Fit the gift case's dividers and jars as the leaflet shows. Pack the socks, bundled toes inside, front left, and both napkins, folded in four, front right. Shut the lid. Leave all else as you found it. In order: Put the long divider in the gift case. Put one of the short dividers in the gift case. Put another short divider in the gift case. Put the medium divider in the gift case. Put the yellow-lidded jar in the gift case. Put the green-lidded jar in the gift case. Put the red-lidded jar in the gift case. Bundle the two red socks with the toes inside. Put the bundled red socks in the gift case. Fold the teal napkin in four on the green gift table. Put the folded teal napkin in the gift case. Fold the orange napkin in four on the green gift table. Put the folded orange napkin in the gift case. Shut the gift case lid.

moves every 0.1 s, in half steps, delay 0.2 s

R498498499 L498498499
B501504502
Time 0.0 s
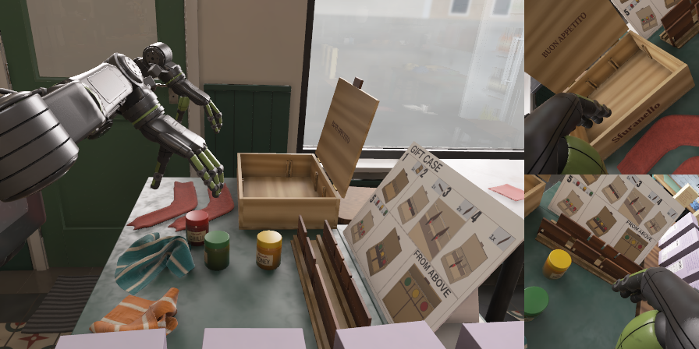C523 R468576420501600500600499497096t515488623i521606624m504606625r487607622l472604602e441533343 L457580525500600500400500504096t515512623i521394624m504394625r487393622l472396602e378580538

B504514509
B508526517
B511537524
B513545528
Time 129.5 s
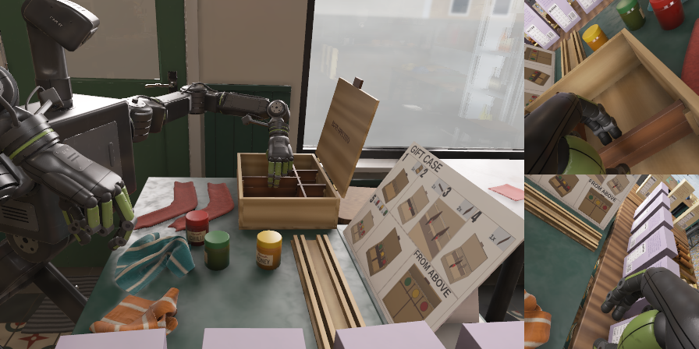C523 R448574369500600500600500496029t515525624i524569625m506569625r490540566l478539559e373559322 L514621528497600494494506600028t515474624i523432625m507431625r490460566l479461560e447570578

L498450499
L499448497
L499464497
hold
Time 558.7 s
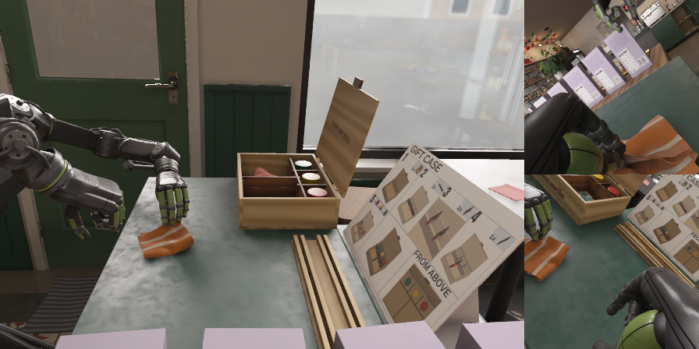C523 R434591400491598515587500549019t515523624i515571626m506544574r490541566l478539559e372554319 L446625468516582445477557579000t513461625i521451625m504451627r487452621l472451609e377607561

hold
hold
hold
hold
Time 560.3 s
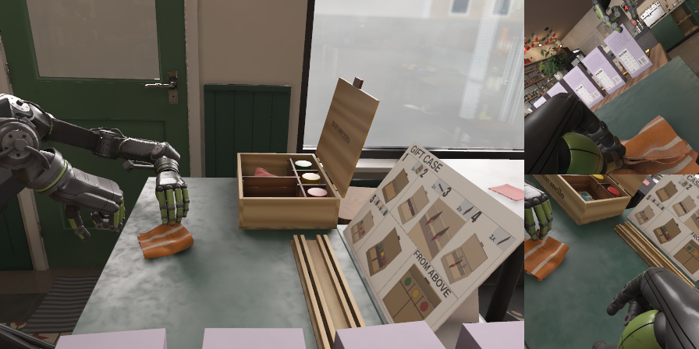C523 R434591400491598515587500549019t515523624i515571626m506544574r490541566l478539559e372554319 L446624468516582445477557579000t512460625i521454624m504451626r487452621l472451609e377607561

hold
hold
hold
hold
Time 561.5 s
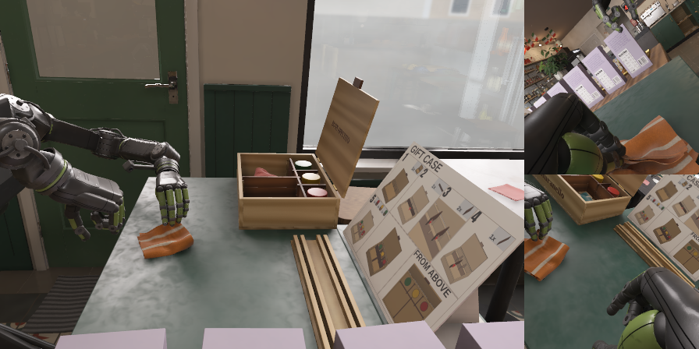C523 R434591400491598515587500549019t515523624i515571626m506544574r490541566l478539559e372554319 L446624468516582445477557579000t512460625i521454624m504451627r487452621l472451609e377607561

hold
hold
hold
hold
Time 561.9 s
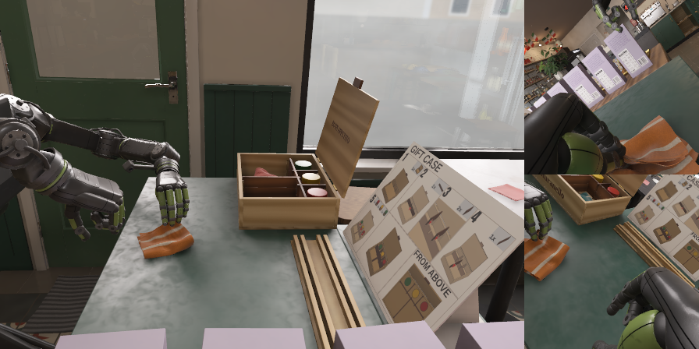C523 R434591400491598515587500549019t515523624i515571626m506544574r490541566l478539559e372554319 L446624468516582445477557579000t512460625i521454624m504451627r487452621l472451609e377607561

hold
hold
hold
hold
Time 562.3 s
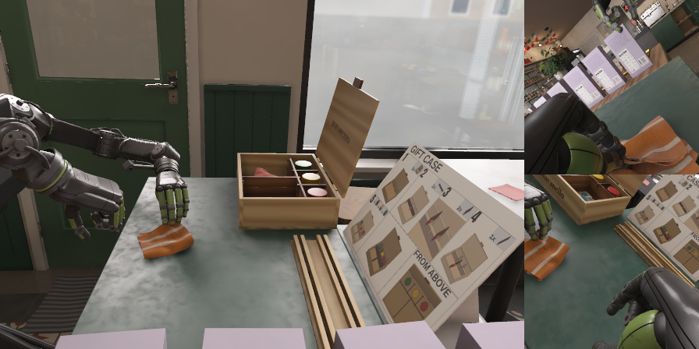C523 R434591400491598515587500549019t515523624i515571626m506544574r490541566l478539559e372554319 L446624468516582445477557579000t512460625i521454624m504451627r487452621l472451609e377607561

hold
L498494499502500501500
L499490497504500501500
L501484496508500503500
L500478493511500502500
L502472489512500503500
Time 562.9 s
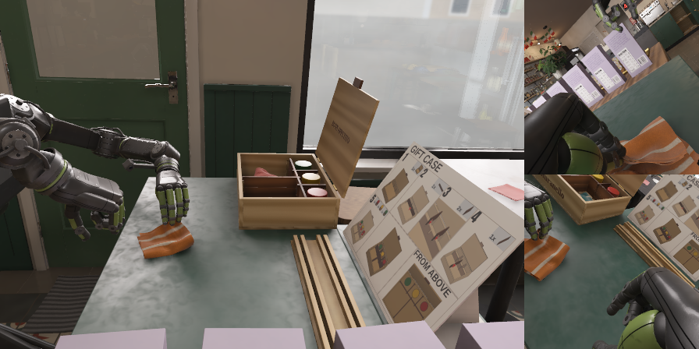C523 R434591400491598515587500549019t515523624i515571626m506544574r490541566l478539559e372554319 L446624468516583447476556580000t512460625i520455624m504451627r487452621l472451609e378606561

L502470487514500504500
L503470485514500504500
L503472485514500504500e534462489
L503474485514500504500
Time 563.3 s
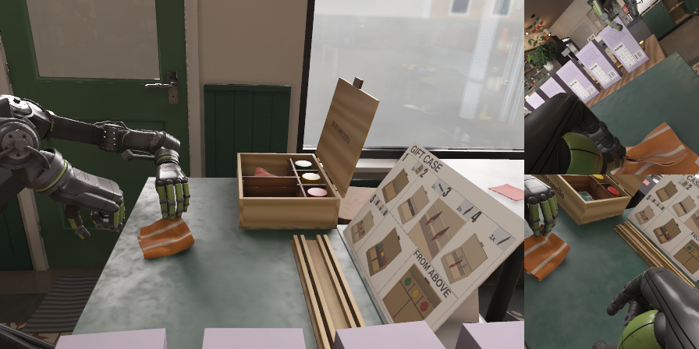C523 R434591400491598515587500549019t515523624i515571626m506544574r490541566l478539559e372554319 L446619465513588454475547584000t512460625i520455624m504450627r487452621l472451609e383600560

L504474483515500503500
L504476483517500504500
L503476481514500504500
L503476481514500504500
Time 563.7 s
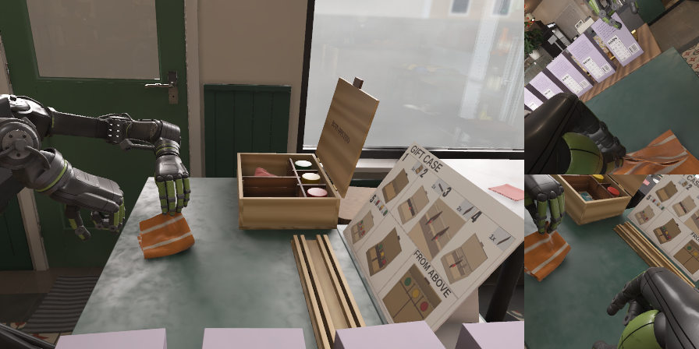C523 R434591400491598515587500549019t515523624i515571626m506544574r490541566l478539559e372553319 L447614463511592463474538589000t512460625i520455624m504450627r487452621l472451609e390593557

L504476479515500503500
L505476477515500503500
L504478479514500504500
L504480479514500504500
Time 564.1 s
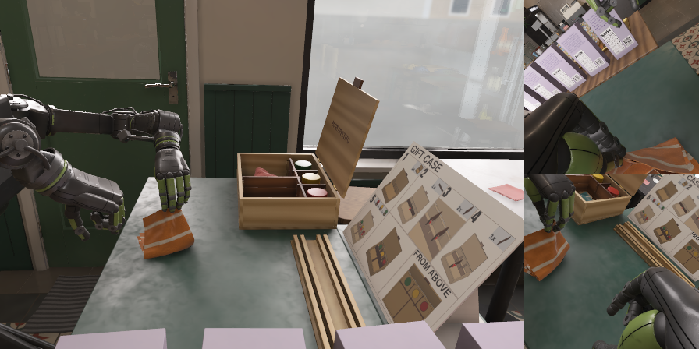C523 R434591400491598515587500549019t515523624i515571626m506544574r490541566l478539559e372553319 L449609458507597476473525593000t512460625i520455624m504450627r487452621l472451609e398587551

L505480477512498503500
L505482477512500503500
L505482477512500503500
L505482477511500502500
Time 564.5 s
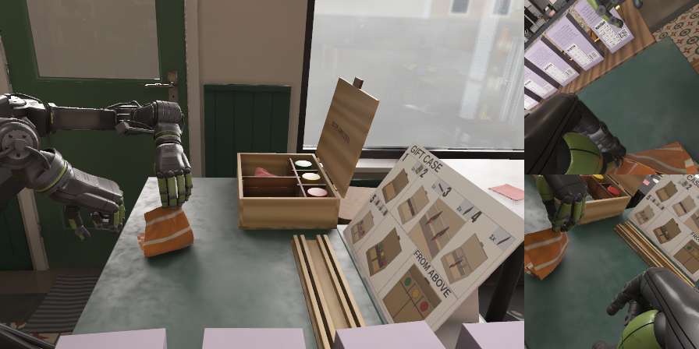C523 R434591400491598515587500549019t515523624i515571626m506544574r490541566l478539559e372553319 L450605453504599486472514595000t512459625i520455624m504450627r487452621l472451609e404580544

L505482477511500502500
L503484478509500504500
L503486481508500503500
L502490487506500502500
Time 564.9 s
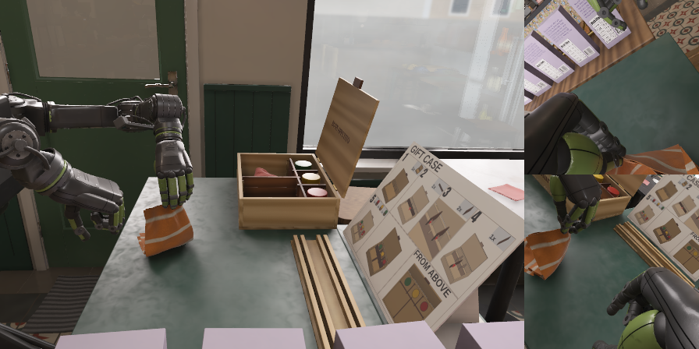C523 R434591400491598515587500549019t515523624i515571626m506544574r490541566l478539559e372553319 L452602448502600495472505596000t512459625i520455624m504450627r487452621l472451609e409575537

L501492491504500501500
hold
L499498502
hold
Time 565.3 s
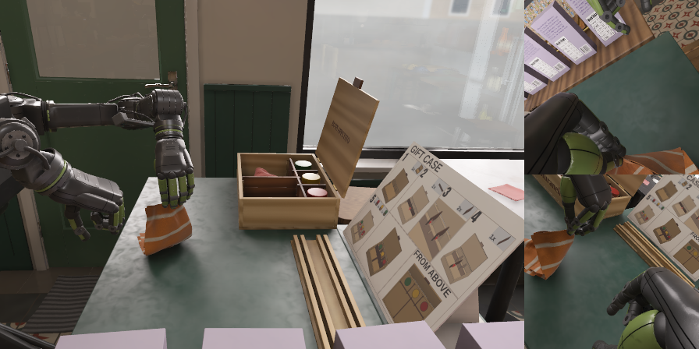C523 R434591400491598515587500549019t515523624i515571626m506544574r490541566l478539559e372553319 L452600445500600500472500596000t512459625i520455624m504450627r487452621l472451609e412572531

hold
hold
hold
hold
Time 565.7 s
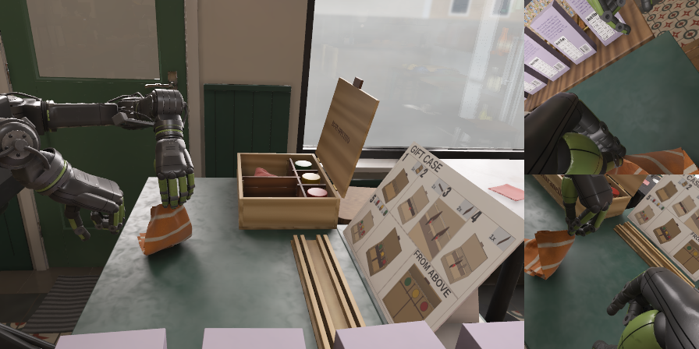C523 R434591400491598515587500549019t515523624i515571626m506544574r490541566l478539559e372553319 L453600445500600501472499596000t512459625i520455624m504450627r487452621l472451609e412572531

hold
L498494503
L497490505
L495484508
L493480510500502500500
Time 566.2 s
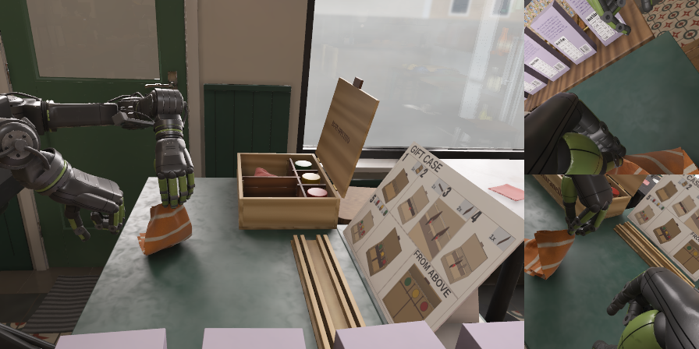C523 R434591400491598515587500549019t515523624i515571626m506544574r490541566l478539559e372553319 L453599445500600501472499596000t512459625i520455624m504450627r487452621l472451609e412572531

L494476513
L495474516500502500500
L494476517500504500500
L494476517500504500500
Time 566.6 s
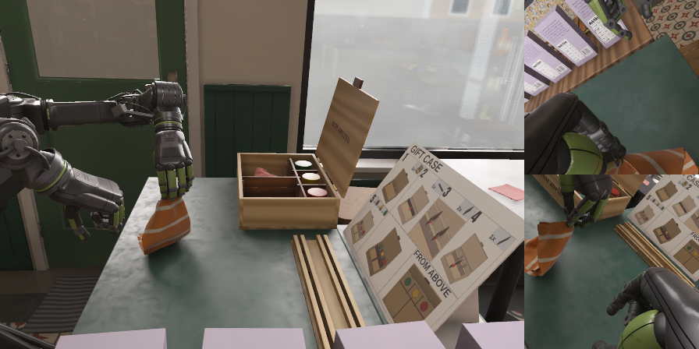C523 R434591400491598515587500549019t515523624i515571626m506544574r490541566l478539559e372553319 L452595447500600501473499596000t512459625i521455624m504450627r487452621l472451609e411570532

L492476519500504500500
L492478519500504500500e495486511
L492480519500504500500
L491480521500504500500
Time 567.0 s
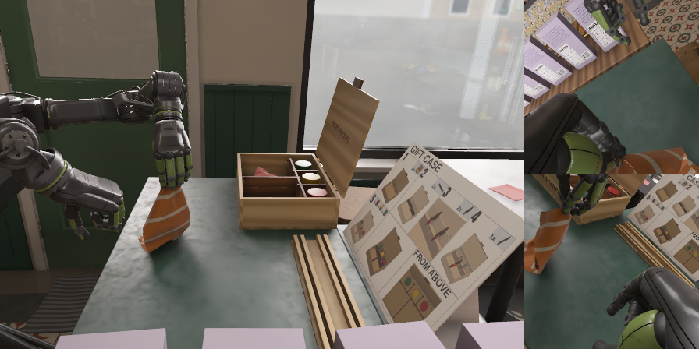C523 R434591400491598515587500549019t515523624i515571626m506544574r490541566l478539559e372553319 L451590451500600501476499597000t511459625i520455624m504450627r487452621l472451609e410568534

L492482523500504500500
L492480523500504500500
L492480523500504500500
L492482523500506500500
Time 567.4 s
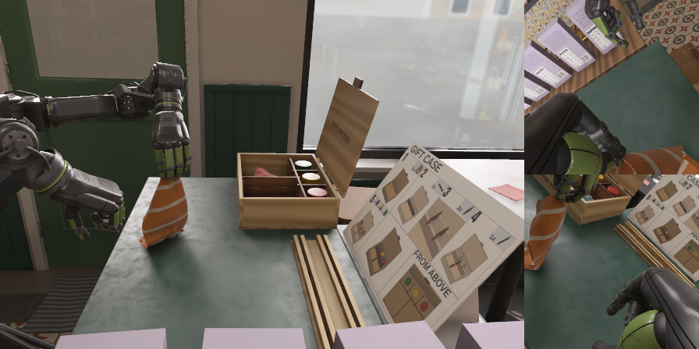C523 R434591400491598515587500549019t515523624i515571626m506544574r490541566l478539559e372553319 L450587455500600501479499598000t511459625i520455624m504450627r487452621l472451609e409566537

L493482522500506500500
L492482523500504500500
L493484522500504500500
L494486520500504500500
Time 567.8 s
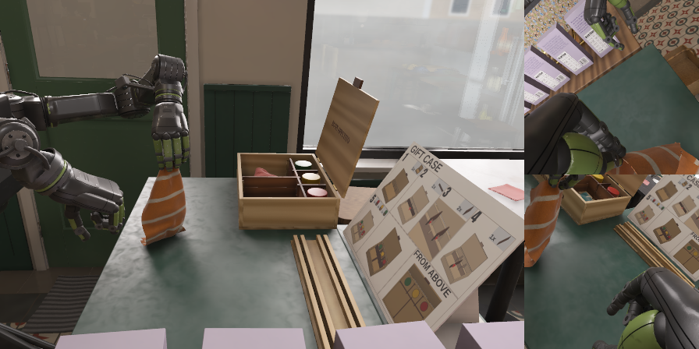C523 R434591400491598515587500549019t515523624i515571626m506544574r490541566l478539559e372553319 L448583460500600501483499598000t511459625i520455624m504450627r487452621l472451609e408565539

L495488516500504500500
L496492509
L497496505
L498498503
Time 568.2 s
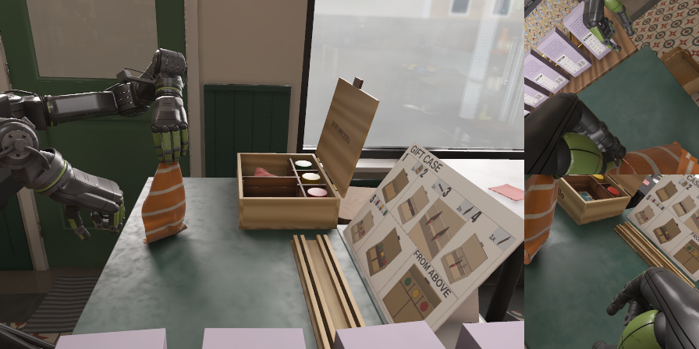C523 R434591400491598515587500549019t515523624i515571626m506544574r490541566l478539559e372553319 L447580463500600501485499599000t511459625i520455624m504449627r487452621l472451609e407564541

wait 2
L498500499
L499502494
L499504487503498499500
L501506484
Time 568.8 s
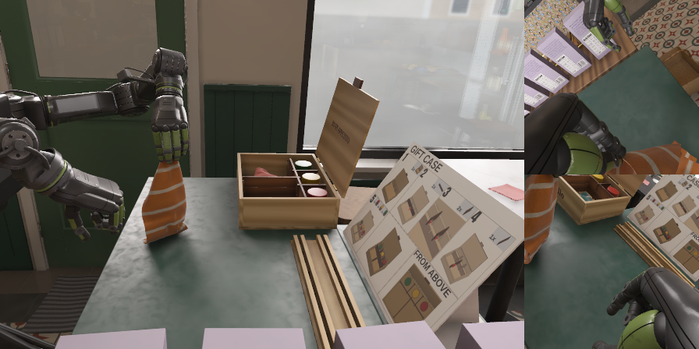C523 R434591400491598515587500549019t515523624i515571626m506544574r490541566l478539559e372553319 L447580463500600501485499599000t511459625i520455624m504449627r487452621l472451609e407564541

L501506479503498499500
L501510479504498501500
L501510479504498501500
L501510479
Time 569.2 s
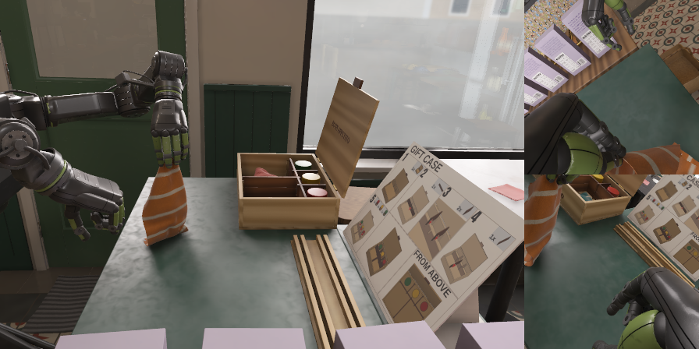C523 R434591400491598515587500549019t515523624i515571626m506544574r490541566l478539559e372553319 L448582460500600503484497599000t511459625i520455624m504449627r487452621l472451609e408564538

L501510479503498499500
L500512481504498501500e506492483
L500514481504498501500
L502512482
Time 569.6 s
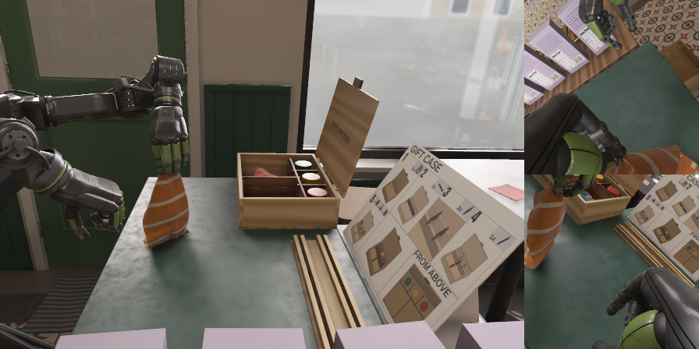C523 R434591400491598515587500549019t515523624i515571626m506544574r490541566l478539559e372553319 L449584455499600505483495598000t511459625i521455624m504449627r487452621l472451609e410564534

L503512481503498499500
L502516482504498501500
L502516482504498501500
L503516485504498501500
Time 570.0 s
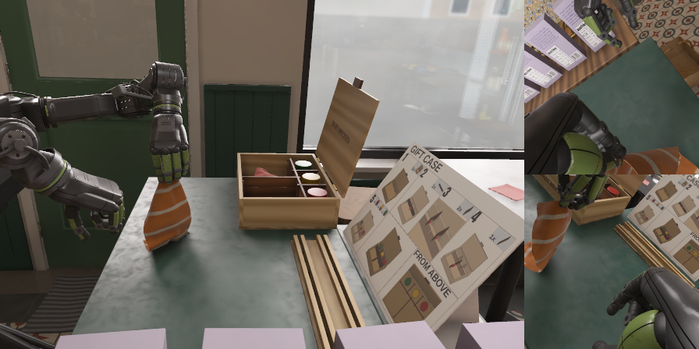C523 R434590400491598515587500549019t515523624i515571626m506544574r490541566l478539559e372553319 L450588450499600508481491598000t511459625i521455624m504449627r487452621l472451609e412563531

L503516485504498501500
L501516484
L501516484503498499500
L503518485503498499500
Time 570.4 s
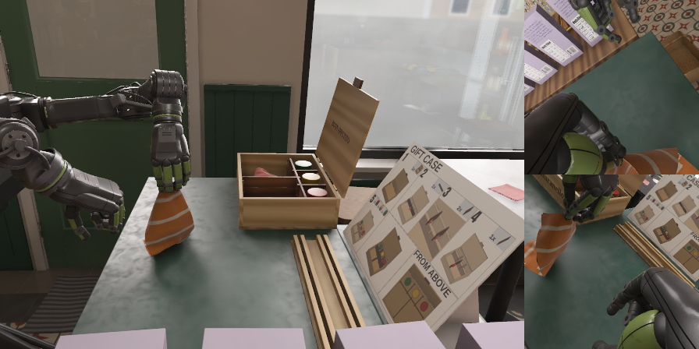C523 R434591400491598515587500549019t515523624i515571626m506544574r490541566l478539559e372553319 L451592446497599512480488597000t511459625i521455624m504449627r487452621l472451609e413564526

L503518485
L501516484500498500500
L500518486
L502518487500498500500
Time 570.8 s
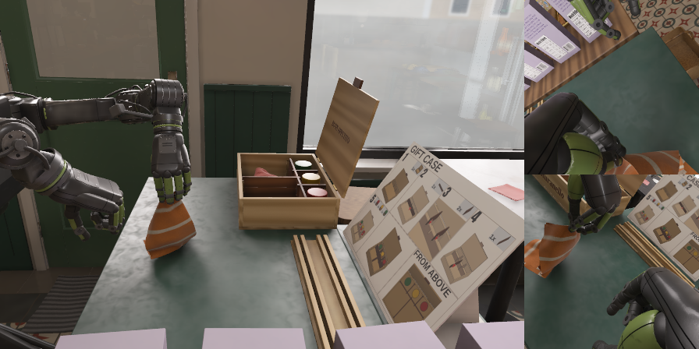C523 R434591400491598515587500549019t515523624i515571626m506544574r490541566l478539559e372553319 L451597443497599514479486597000t511459625i521454624m504449627r487452621l472451609e414565523

L503518488500498500500
L502518487500498500500
L500518488500498500500
L500518488500498500500
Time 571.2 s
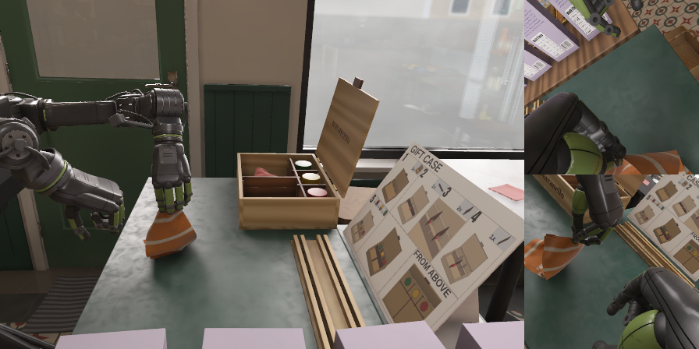C523 R434591400491598515587500549019t515523624i515571626m506544574r490541566l478539559e372553319 L452600439497599514478486596000t511459625i521454624m504449627r487452621l472451609e415567520

L500518488500498500500
L501516491
L501510496499498497500
L499506497
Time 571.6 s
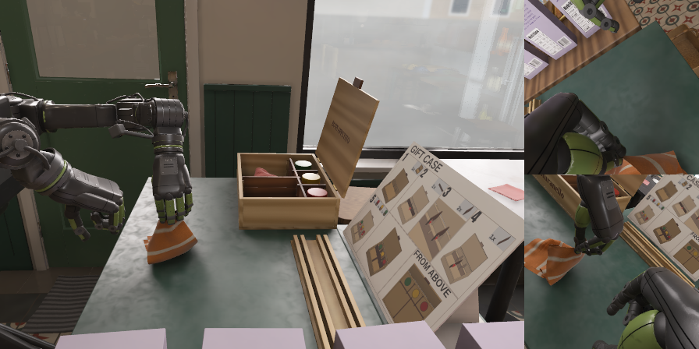C523 R434591400491598515587500549019t515523624i515571626m506544574r490541566l478539559e372553319 L453606436496599514476485596000t511459625i521454624m504449627r487452621l472451609e416570517

hold
hold
hold
hold
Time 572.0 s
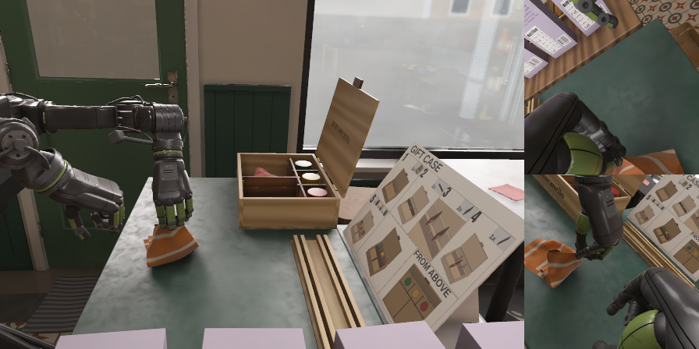C523 R434591400491598515587500549019t515523624i515571626m506544574r490541566l478539559e372553319 L453608435497599514475486596000t511459625i521454624m504449627r487452621l472451609e416571517

hold
hold
hold
hold
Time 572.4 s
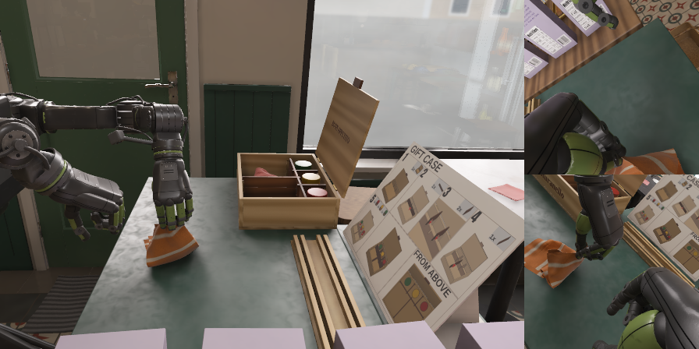C523 R434591400491598515587500549019t515523624i515571626m506544574r490541566l478539559e372553319 L453608435497599514475486596000t511459625i521454624m504449627r487452621l472451609e416571517

hold
hold
hold
hold
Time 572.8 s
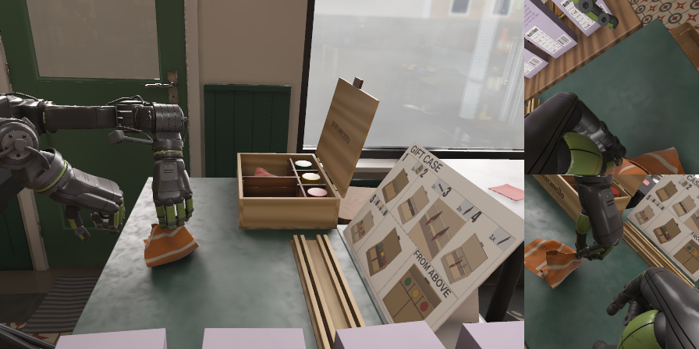C523 R434591400491598515587500549019t515523624i515571626m506544574r490541566l478539559e372553319 L453608435497599514475486596000t511458625i521455624m504449627r487452621l472451609e416571517

hold
hold
L497498505497500501500
L496498509496500499500
L496498517492500497500e495500526
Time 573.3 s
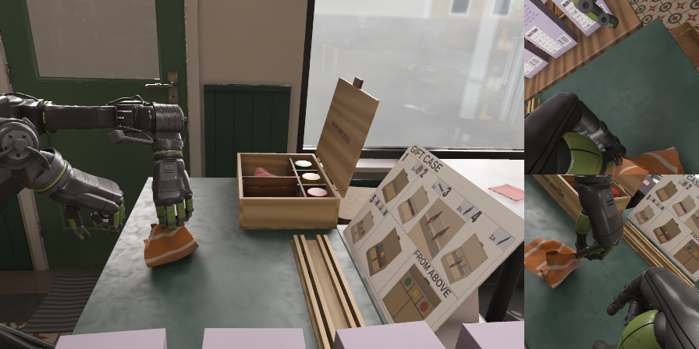C523 R434591400491598515587500549019t515523624i515571626m506544574r490541566l478539559e372553319 L453608435497599514475486596000t511458625i520454624m504449627r487452621l472451609e416571517

L496498521488500497500e491506535
L495496526485500497500e489520538
L497498527485500497500e488524537
L497500527485500497500e484520542
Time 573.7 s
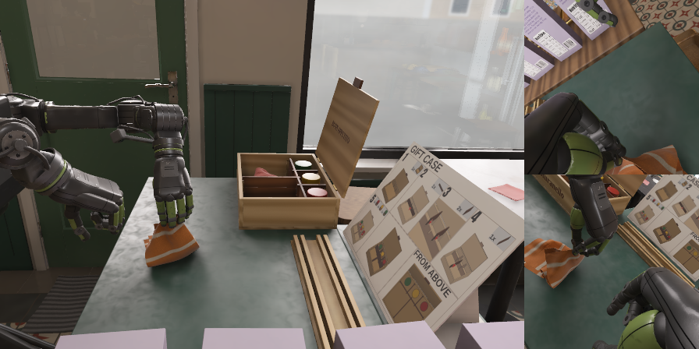C523 R434590400491598515587500549019t515523624i515571626m506544574r490541566l478539559e372553319 L453608438498600507475493597000t511458625i521454624m504449627r487452621l472451609e415572522

L494498527484500495500e484522540
L494502527484500495500e482528538
L496502528483500496500e480526537
L496508528485500497500e479528536
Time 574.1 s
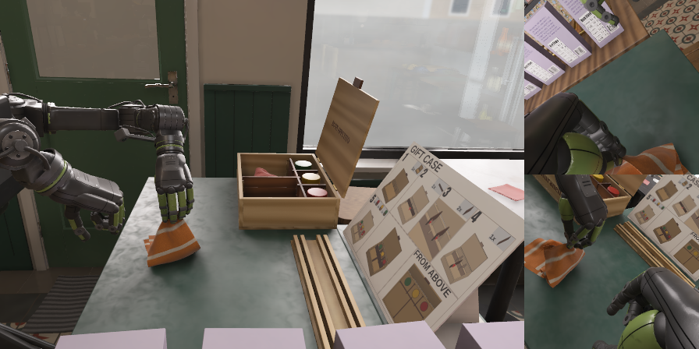C523 R434590400491598515587500549019t515523624i515571626m506544574r490541566l478539559e372553319 L452608443502600495475505597000t511458625i520454624m504449627r487452621l472451609e411577532

L497506527484500495500e477526535
L495508526483500496500e475528534
L495510526483500496500e475528531
L495510526486500496500e476524530
